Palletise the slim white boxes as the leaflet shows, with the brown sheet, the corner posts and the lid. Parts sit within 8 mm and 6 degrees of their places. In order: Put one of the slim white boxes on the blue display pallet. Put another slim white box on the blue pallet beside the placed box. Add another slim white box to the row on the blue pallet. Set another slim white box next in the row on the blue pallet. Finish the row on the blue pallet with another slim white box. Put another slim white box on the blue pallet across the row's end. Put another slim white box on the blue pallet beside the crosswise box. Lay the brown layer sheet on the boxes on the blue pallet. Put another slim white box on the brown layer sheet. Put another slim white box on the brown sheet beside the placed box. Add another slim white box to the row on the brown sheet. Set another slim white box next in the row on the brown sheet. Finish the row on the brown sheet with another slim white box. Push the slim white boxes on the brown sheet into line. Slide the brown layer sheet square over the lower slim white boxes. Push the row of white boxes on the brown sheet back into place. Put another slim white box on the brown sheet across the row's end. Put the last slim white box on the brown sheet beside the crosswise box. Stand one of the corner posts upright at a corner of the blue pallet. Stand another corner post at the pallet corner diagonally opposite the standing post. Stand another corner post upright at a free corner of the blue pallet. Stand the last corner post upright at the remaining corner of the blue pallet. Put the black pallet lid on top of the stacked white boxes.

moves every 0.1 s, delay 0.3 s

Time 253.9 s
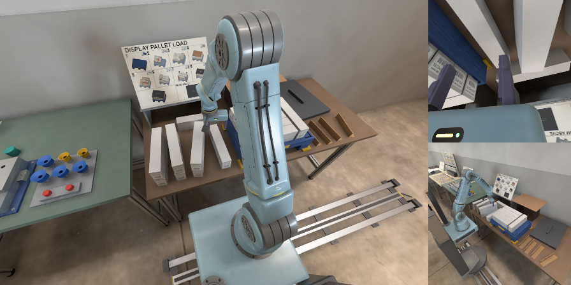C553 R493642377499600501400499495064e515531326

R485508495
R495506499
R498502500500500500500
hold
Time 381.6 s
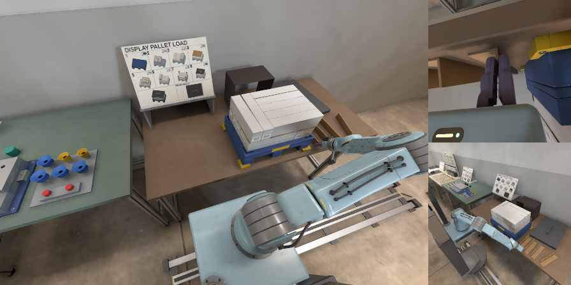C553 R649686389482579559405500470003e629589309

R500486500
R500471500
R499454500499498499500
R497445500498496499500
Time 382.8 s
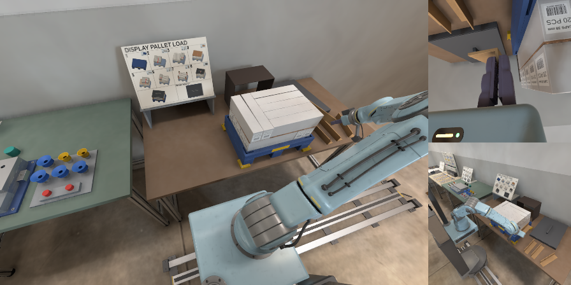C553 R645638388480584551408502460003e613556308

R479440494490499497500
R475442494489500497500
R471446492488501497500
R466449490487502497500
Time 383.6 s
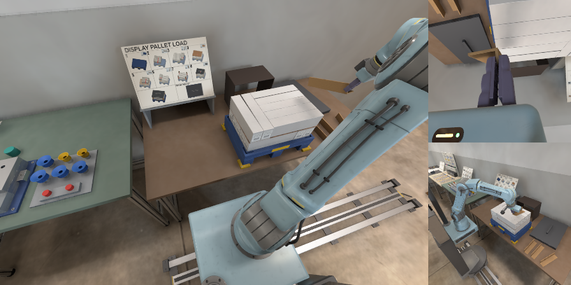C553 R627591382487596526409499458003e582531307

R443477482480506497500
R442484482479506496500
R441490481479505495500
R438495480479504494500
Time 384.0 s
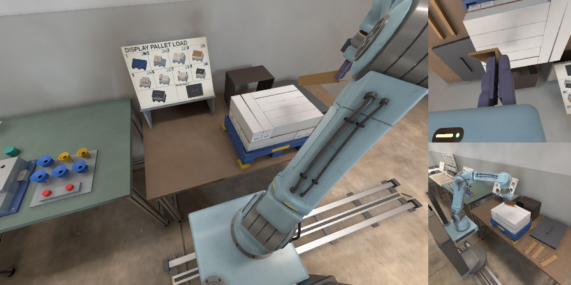C553 R605574375493600502406494466003e566523306

R439501480480503493500
R440505481480501492500
R441509481480499491500
R441512481481497490500
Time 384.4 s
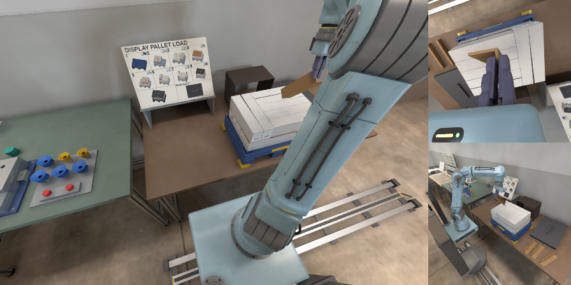C553 R577570365501595469403493477003e554520304

R444514482482496489500
R447517484483495489500
R458525488487496492500
R470533492491497494500
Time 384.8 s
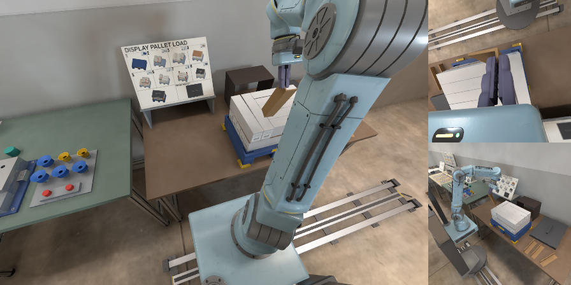C553 R551574357515582445403501476003e545519305

R484540496494498496500e500509523
R492544500e504510523
R499546502499500500500
R500545502
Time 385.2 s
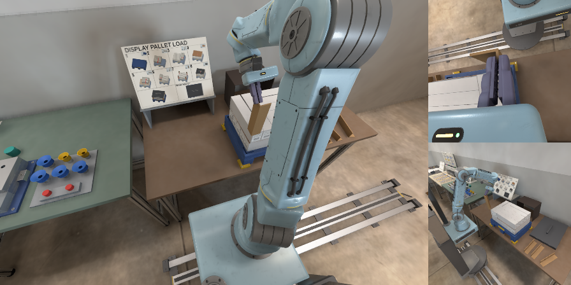C553 R535585352527569433405508470003e540521311

R501545503
R502543502
R501536502
R501526502
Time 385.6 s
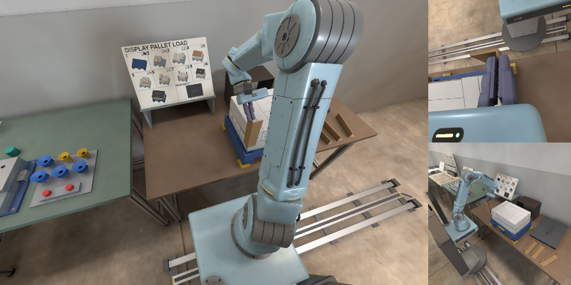C553 R535605352528567431405508469003e541526322

R500515501
hold
hold
hold
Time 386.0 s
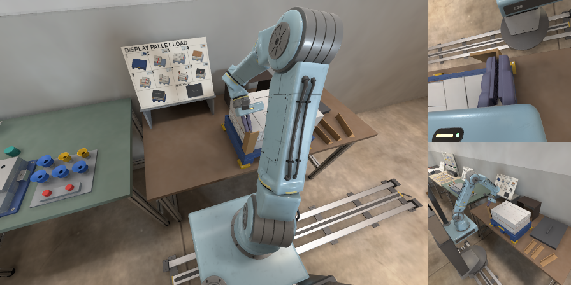C553 R535619353528567431405508469003e542532331

R504501505501500500500
R506503509502501499500
R506504509
R504504506
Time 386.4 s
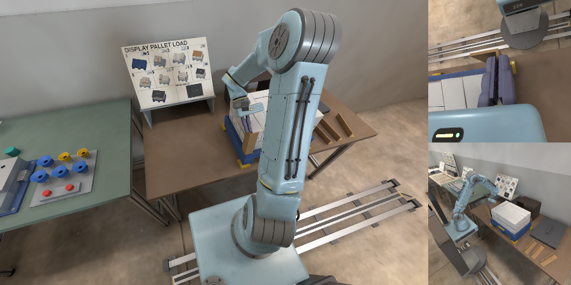C553 R535620354528568432405508469003e542532331

R502502503
hold
hold
hold
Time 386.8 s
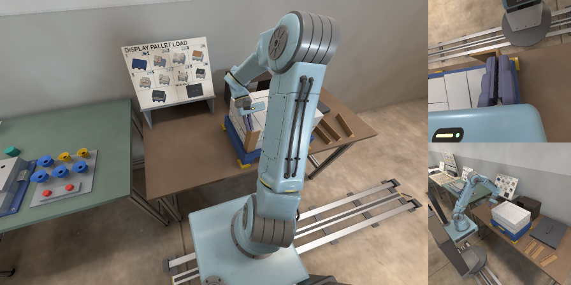C553 R537621357528568433405510471003e543534333

R500503500
R499505500
R499506501
R500505500
R500503500
hold
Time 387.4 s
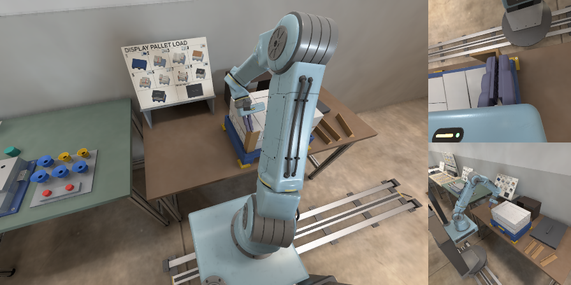C553 R537623357528568433405510471003e543534334

hold
R501501501499500501500
R502502503
R502502504498500501500
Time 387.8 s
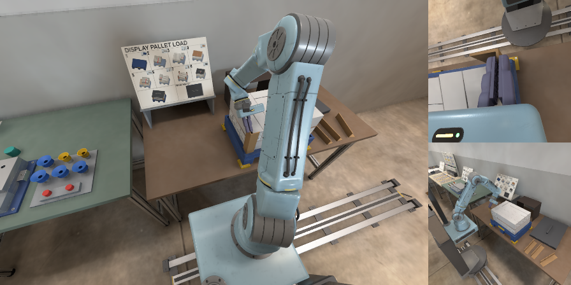C553 R537624357528568433405510471003e543535335

R502502504497500502500
R502503504497500502500
R502503504497500502500
R502503504497500501500
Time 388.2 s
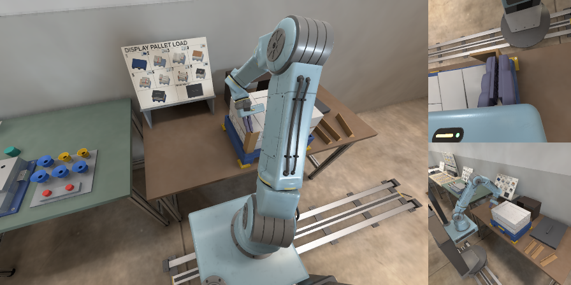C553 R538625358527567431405507470003e543536336

R502503504497500501500
R502502504497500502500
R502502504498500502500
R502502503498500501500
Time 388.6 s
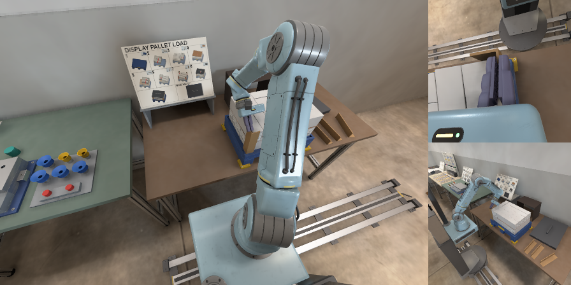C553 R539626360525564428405504470003e544539340

hold
hold
R500500500
hold
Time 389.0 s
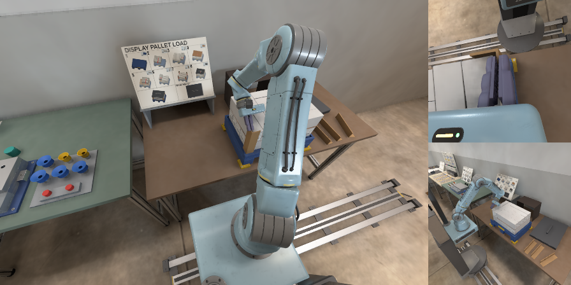C553 R540627362524562425405501470003e545541342

hold
R500500499500500500510
R499500499500500500507
R499500500
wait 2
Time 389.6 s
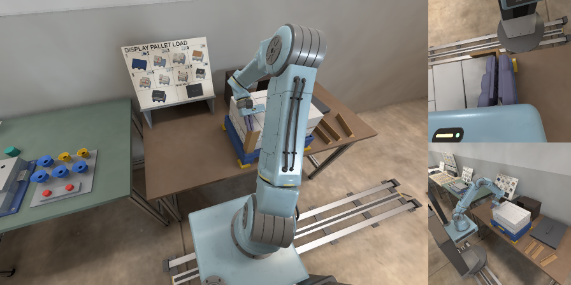C553 R540627362524562426405501470004e545541342

hold
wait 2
R500492500
R500484500
R500482500e502493491
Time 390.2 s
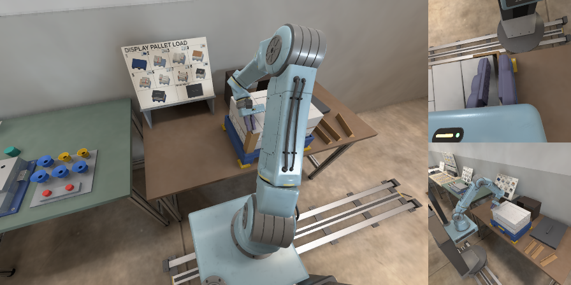C553 R539627362524562426405501470013e545541342

R500485500
R501491500
hold
hold
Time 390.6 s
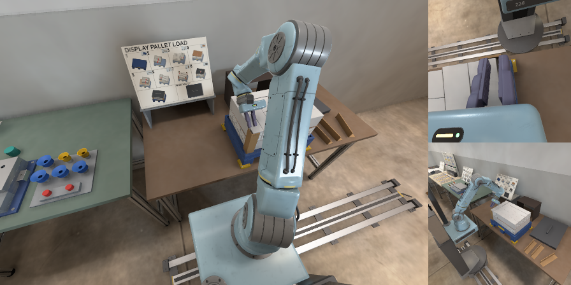C553 R539621362524562426405501470013e545539339

hold
B500499500
B500491500
B500476500
B501462500
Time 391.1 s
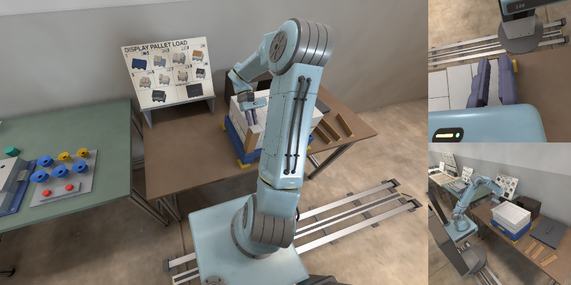C553 R539619362524562426405501470013e545538338

B501454500
B500454500
B499463500
B500477500
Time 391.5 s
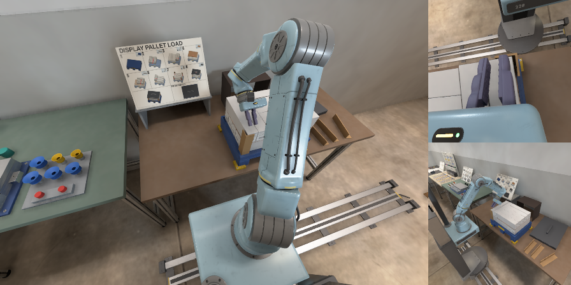C553 R539619362524562426405501470013e545538338

hold
hold
hold
R500500500
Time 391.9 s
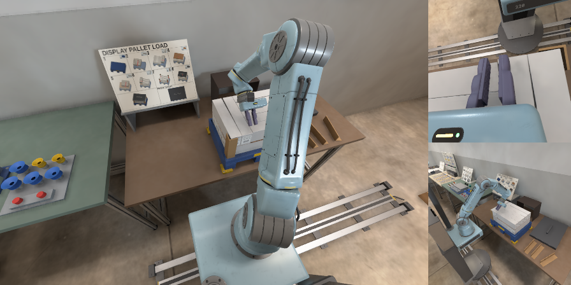C553 R539619362524562426405501470013e545538338

hold
hold
hold
R500488500
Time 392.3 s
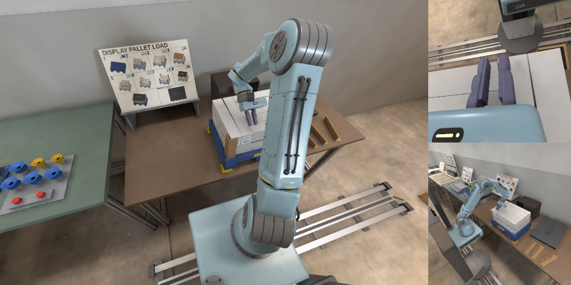C553 R539619361524562426405501470013e545538338

R503476501501501501500
R513475503504502504500
R527481506507505509500
R543489509512508514500
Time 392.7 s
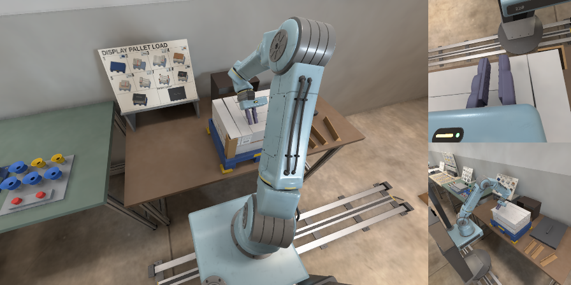C553 R539616361524562426405501470013e545537337

R554497513516509516505
R559502515518509516500
R560505516520509515500
R562508515521509513500
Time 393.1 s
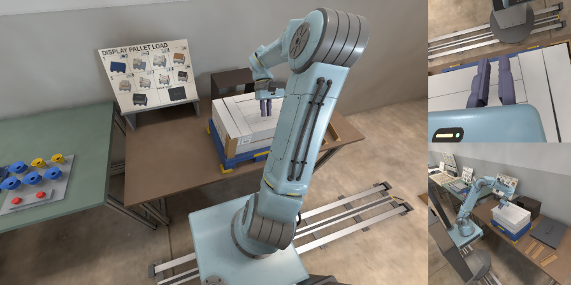C553 R554609365507575434403489478013e552532329

R561512515522508511500
R561515516522507509500e539510489
R560517516521506507500e541513490
R559521516521506505500
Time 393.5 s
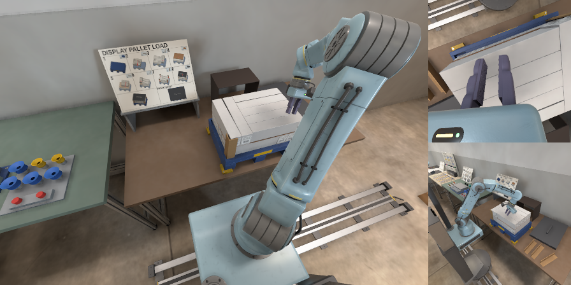C553 R580611372482589459405473484018e567532323

R560524516521506503500
R559526516521506502500
R557528516520506500500
R557531515519506499500
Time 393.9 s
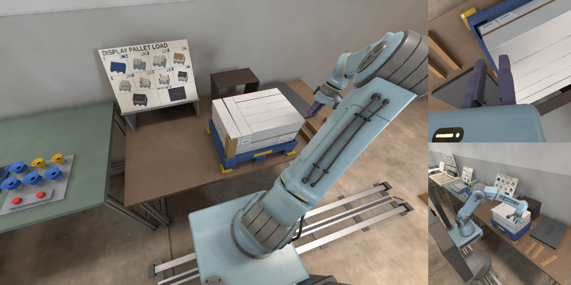C553 R606619379470595490406469484018e584537319

R557533515518506498500
R555534514517506496500
R554536514516506495500
R553538514515507494500
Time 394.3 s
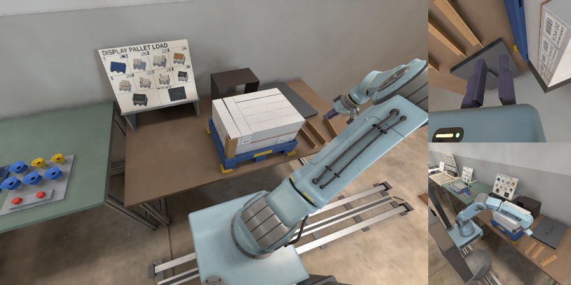C553 R628630385470594517405473483018e601548317

R551540514514508493500
R551541513513508492500
R550542513513508492500
R544543512511507492500
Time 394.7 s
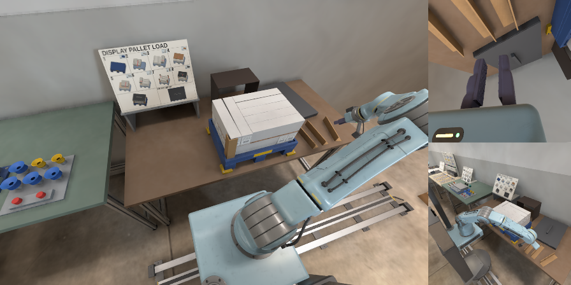C553 R656647392480588543402484487018e616565315

R536542509509506493500
R521537507506504495500
R508529504
R500515502
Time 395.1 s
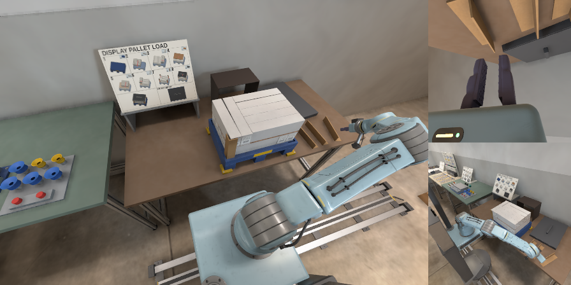C553 R676664396495580559400497496018e626586314

R499506501
hold
hold
hold
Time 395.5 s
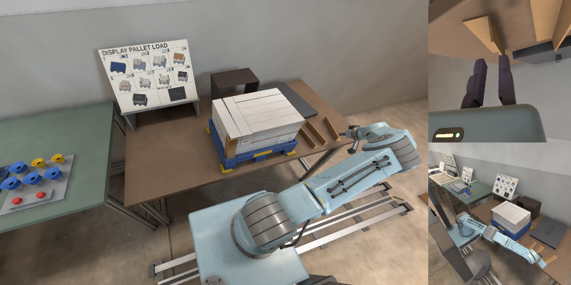C553 R681674397499578562400500498018e629598314

hold
R499500501
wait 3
R499514502
R499526504
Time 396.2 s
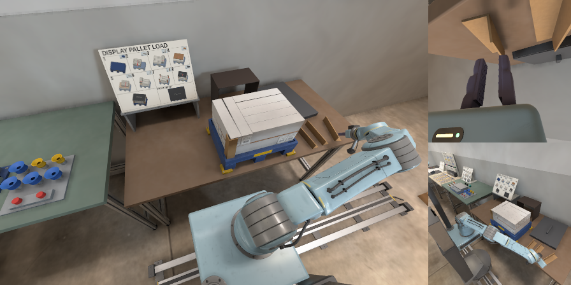C553 R680674398499578562400500498018e629598315

R500530504
R501523502500501500494
R502514501
R502505500500500499485
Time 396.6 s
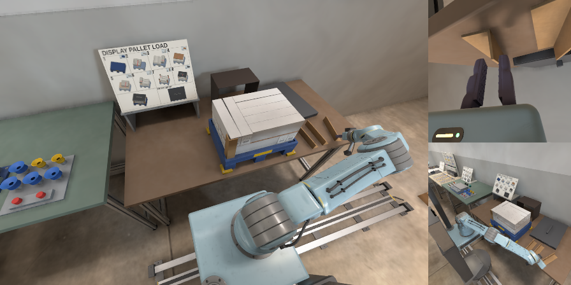C553 R680681399499578562400500498018e629603316

R503500500
R503500499500500500500
hold
hold
